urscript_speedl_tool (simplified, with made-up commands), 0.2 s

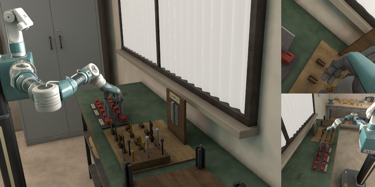R -170 553 1434, 1 100 0, 95 -1 32, 16, tips 15 31 124, 24 63 126, 7 63 126, -10 40 66, -22 39 60. Base. Camera 1490, -2 33 95, 100 6 0

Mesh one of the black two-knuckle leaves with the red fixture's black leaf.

speedl(in_tool([-0.214, -0.051, 0.020, 0.00, 0.00, 0.00]), a=5)
rq_move(212)
set_thumb([0.000, 0.000, 0.000])
set_index([0.000, 0.000, 0.000])
set_middle([0.000, 0.000, 0.000])
set_ring([0.000, 0.000, 0.000])
set_little([0.000, 0.000, 0.000])
set_base([0.000, 0.000, 0.00])
